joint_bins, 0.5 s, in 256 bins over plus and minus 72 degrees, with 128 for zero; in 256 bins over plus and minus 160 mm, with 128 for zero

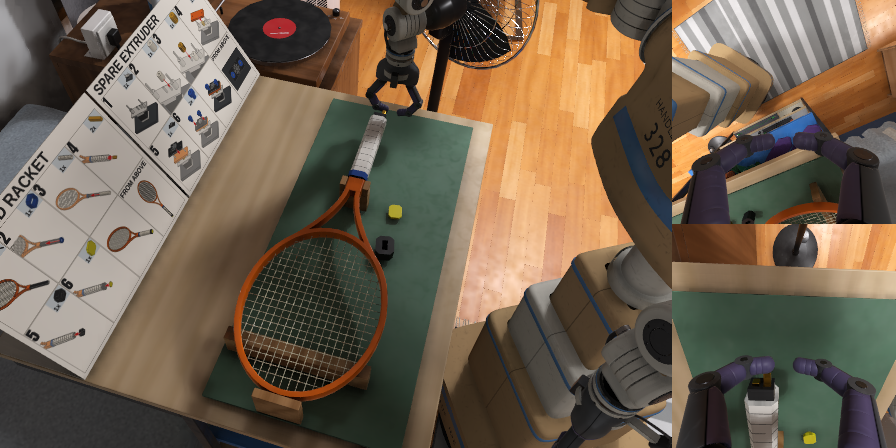R joints 91 70 -112 85 -65 4 -45, 345 -518 60, 3 5 -100, -86 50 0, 18, tips 0 -18 130, 0 17 131. L joints 116 35 -116 123 -70 11 30, 330 247 180, 0 0 -100, 82 57 0, 18, tips 0 18 130, 0 -17 130. Torso joints 552. Base. Camera 696 386 975, -14 -56 -82, -97 23 0

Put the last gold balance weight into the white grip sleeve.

127 125 129 129 128 127 133 37 128 128 128 128 128 128 128 128 128 128 128 128 128 36 128 128 128 128 128 128 128 128 128 128
